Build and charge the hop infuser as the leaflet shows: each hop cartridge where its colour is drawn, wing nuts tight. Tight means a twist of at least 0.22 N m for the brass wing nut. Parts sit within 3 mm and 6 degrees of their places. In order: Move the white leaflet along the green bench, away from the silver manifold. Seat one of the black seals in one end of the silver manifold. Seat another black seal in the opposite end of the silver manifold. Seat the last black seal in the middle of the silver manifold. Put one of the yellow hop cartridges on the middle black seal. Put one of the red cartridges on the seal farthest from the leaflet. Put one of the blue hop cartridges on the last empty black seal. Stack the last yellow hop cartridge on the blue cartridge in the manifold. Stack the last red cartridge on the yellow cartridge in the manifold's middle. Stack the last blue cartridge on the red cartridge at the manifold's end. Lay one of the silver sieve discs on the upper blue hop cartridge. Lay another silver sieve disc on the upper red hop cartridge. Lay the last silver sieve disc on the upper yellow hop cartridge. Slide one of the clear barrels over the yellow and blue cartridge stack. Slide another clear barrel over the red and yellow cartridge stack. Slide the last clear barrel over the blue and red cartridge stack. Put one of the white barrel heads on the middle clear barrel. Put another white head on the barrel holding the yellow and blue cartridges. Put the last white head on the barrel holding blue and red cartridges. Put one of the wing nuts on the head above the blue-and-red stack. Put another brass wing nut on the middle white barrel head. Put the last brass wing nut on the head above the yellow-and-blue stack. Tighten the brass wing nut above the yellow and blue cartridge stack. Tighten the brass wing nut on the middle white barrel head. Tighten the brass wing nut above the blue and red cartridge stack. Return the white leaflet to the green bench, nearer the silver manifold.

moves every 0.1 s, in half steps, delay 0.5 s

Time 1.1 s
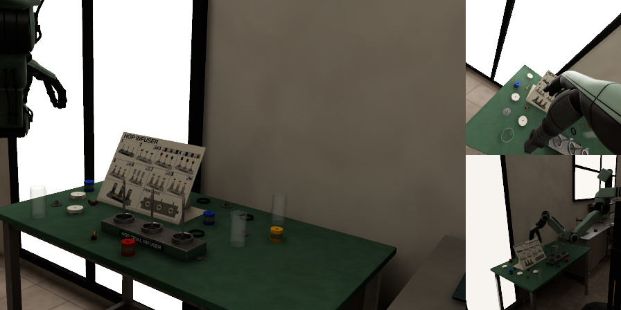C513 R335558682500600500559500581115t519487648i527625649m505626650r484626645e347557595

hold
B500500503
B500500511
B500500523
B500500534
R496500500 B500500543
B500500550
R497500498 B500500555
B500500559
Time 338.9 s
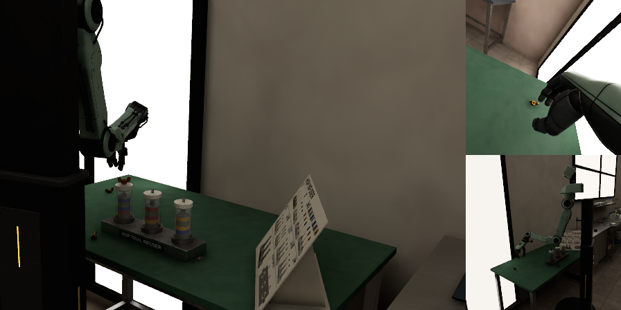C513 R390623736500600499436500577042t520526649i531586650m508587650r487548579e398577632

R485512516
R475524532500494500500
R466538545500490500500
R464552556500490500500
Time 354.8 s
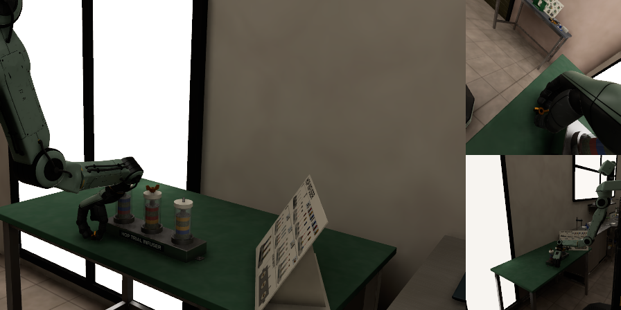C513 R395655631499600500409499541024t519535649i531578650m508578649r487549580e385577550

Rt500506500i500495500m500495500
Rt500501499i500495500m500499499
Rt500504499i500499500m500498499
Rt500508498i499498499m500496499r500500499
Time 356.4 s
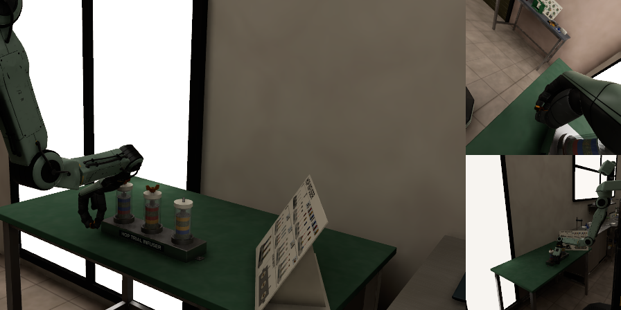C513 R395643630500600500409500541008t520542649i531568650m509570651r487549572e384578548

R507474493500508500500
R523458479500514500500
R540446464500522500500
R556442453500528500500
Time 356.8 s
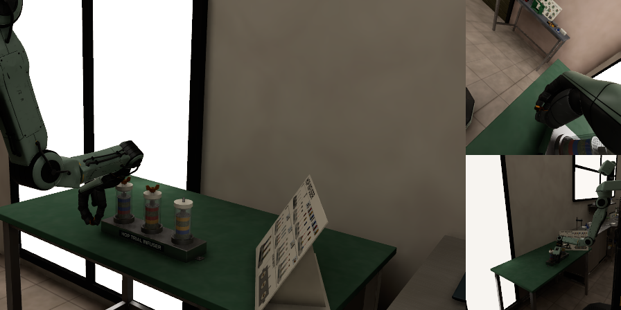C513 R395642631499600500409499541008t520542649i531568650m509570651r487550569e384578548

R565442447500530500500
R573446449500530500500
R580450454501530498500
R584452459498530499500
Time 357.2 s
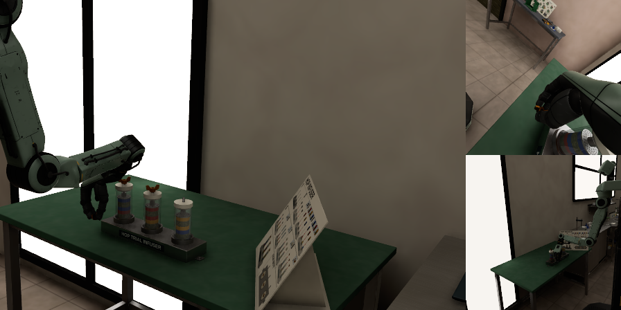C513 R399635627500600500413500549008t520542649i531568650m509570651r487551567e383579545

R588454463498532499500
R593456474498532499500
R596458481498530499500
R598460492499530497500
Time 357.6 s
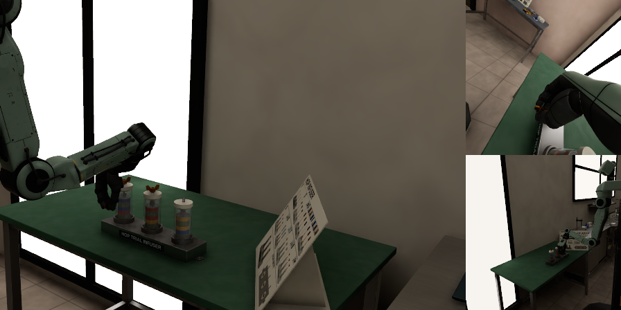C513 R416621615500600502428498570008t520542649i531568650m509570651r487551567e383581536

R602464501499532497500
R601470510499532497500
R599476516501530498500
R590490519501528498500
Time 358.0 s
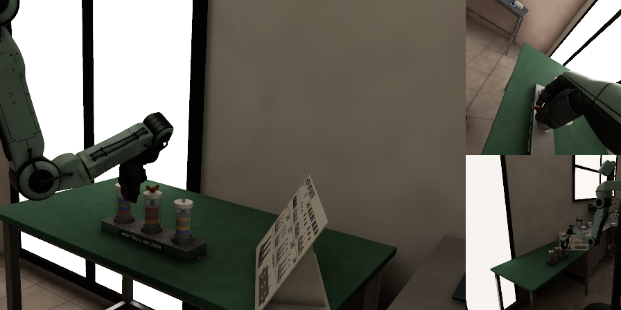C513 R433612609500600502444498583008t520542649i531568650m509570651r487551567e387580536

R575502520499524497500
R546514513499516497500
R518520505
R504514500501502498500
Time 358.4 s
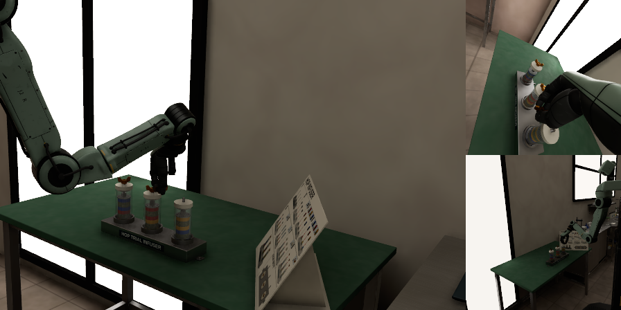C513 R455605609501600502466499594008t520542649i531568650m509570651r487551567e399577540

hold
hold
R499500502499500497500
hold
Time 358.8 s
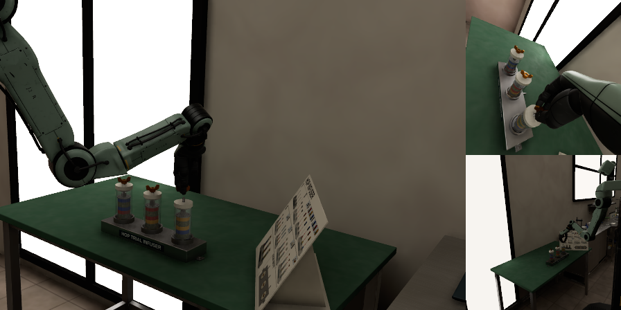C513 R469606613501600501480499598008t520542649i531568650m509570651r487551567e407573543

hold
hold
R500504500502502501500
R500508500
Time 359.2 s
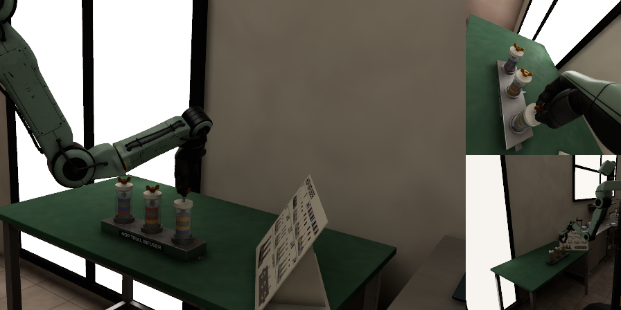C513 R469607613502600502481499598008t520542649i531568650m509570651r487551567e407573543

R500512500502502501500
R500514500
R500514500
R500512500
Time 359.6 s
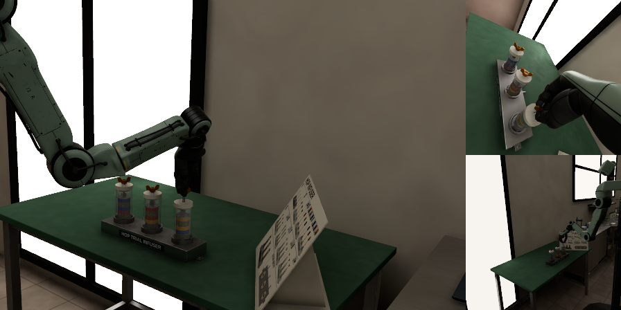C513 R469607613503600502481499598008t520542649i531568650m509570651r487551567e406573543

R500510500
R498508499
hold
R500504500
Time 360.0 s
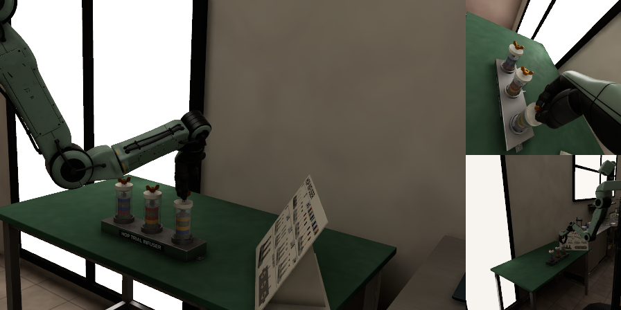C513 R469610613502600503482498598008t520542649i531568650m509570651r487551567e406574542

hold
hold
Rt501507498i499497499m499495498r500501500
R500502500t500502499i500499499m500498499
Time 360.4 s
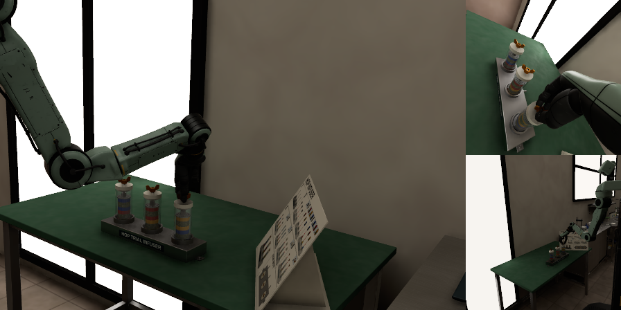C513 R469612613502600503482498598008t520542649i531568650m509570650r487551567e405574542

Rt500499500i500501500m500501500r500499500
R500500500r500499500
R498492499t500499500i500501500m500501500
R498480499i500501500m500501500
R499458502500502500500t500497500i500503500m500503500
R499440502500506500500t500494500i500507500m500506500r500499504
R498436506499514502500t500492500i500510500m500508500r500499506
R496444509498520503500t500490499i500511500m500510499r500499506
R495462511499516502500t500492500i500509501r500499507
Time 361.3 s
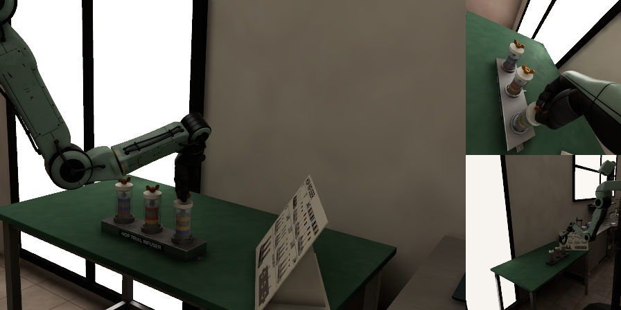C513 R469610613502600503482498598011t520540649i531570650m509572651r487551567e405574542

R494478510499510502500i500505500m500505500r500499506
R496492507r500499505
hold
Rr500500501
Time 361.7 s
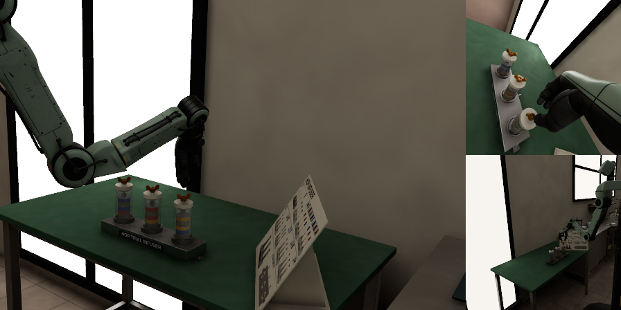C513 R469598614502600502490498599026t520534649i531578650m509579650r487549572e407573543

hold
Ri500501500
Rt518508500i501514501m500506502r500500502
Rt547529491i502540496m500532504r500499518
